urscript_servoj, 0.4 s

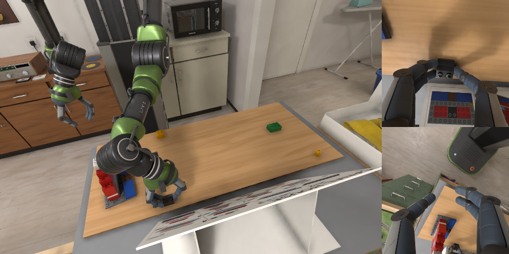R joints -33 -21 136 -41 -104 -112, 318 -153 139, 0 0 -100, -65 76 0, 37, tips 0 -28 146, 12 27 146, -12 27 146. L joints -14 35 47 -37 -97 -69, 639 153 27, 0 0 -100, -13 99 0, 26, tips 0 22 144, 12 -22 146, -12 -22 146. Torso joints 728. Camera 941 230 547, -76 4 -64, 13 99 -9
servoj([-0.5690, -0.3742, 2.3685, -0.7152, -1.8077, -1.9495]) # right
rq_move(179) # right
set_thumb([0.000, -0.028, 0.146]) # right
set_index([0.012, 0.027, 0.146]) # right
set_middle([-0.012, 0.027, 0.146]) # right
servoj([-0.2375, 0.6167, 0.8173, -0.6476, -1.6904, -1.2013]) # left
rq_move(202) # left
set_thumb([0.000, 0.022, 0.144]) # left
set_index([0.012, -0.022, 0.146]) # left
set_middle([-0.012, -0.022, 0.146]) # left
set_torso([0.728])

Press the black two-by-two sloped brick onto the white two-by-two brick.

rq_move(180) # right
set_thumb([0.000, -0.027, 0.145]) # right
set_middle([-0.012, 0.026, 0.146]) # right
servoj([-0.2378, 0.6096, 0.8457, -0.6504, -1.7054, -1.2174]) # left
rq_move(234) # left
set_thumb([0.000, -0.007, 0.132]) # left
set_index([0.012, 0.002, 0.137]) # left
set_middle([-0.012, 0.002, 0.137]) # left
